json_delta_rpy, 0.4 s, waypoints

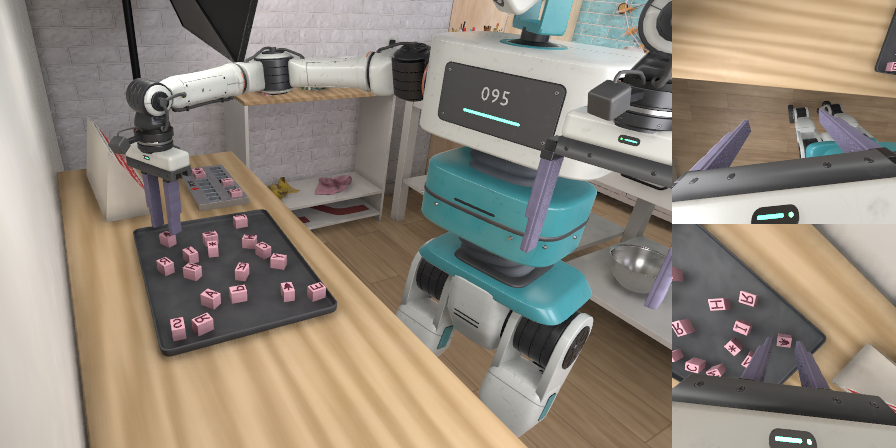R 498 -472 52, 0 0 -100, 29 -96 0, 42. L 290 241 255, 0 0 -100, 4 -100 0, 128. Base. Camera 810 375 530, -60 -64 -48, -75 66 6

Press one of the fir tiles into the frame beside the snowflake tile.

{"right": {"position": {"x": -1.1, "y": -0.1, "z": -12.1}, "rotation": {"roll": 0.0, "pitch": 0.0, "yaw": -0.1}}}
